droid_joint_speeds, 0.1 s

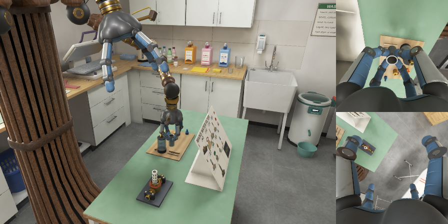R joints 60 108 -86 113 90 -76 155, 714 -291 647, 34 -3 -94, -16 -99 -3, 195, tips 0 -110 179, 109 0 179, 0 109 179, -109 0 179. L joints 42 64 -110 87 63 -71 106, 661 185 144, 0 0 -100, -62 -79 0, 27, tips 0 23 178, 23 0 179, 0 -23 178, -24 0 178. Torso joints 675. Base. Camera 1048 -891 847, -32 84 -43, 94 35 0

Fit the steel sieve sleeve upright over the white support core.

[0.00, -0.01, -0.01, 0.00, -0.01, 0.00, 0.00, 0.00, 0.000, 0.000, 0.000, 0.000, 0.000, 0.000, 0.000, 0.000, 0.000, 0.000, 0.000, 0.000, -0.36, 0.03, 0.10, -0.04, 0.10, 0.00, 0.00, 0.94, 0.000, 0.000, 0.000, 0.000, 0.000, 0.000, 0.000, 0.000, 0.000, 0.000, 0.000, 0.000, 0.005, 0.000, 0.000, 0.00]
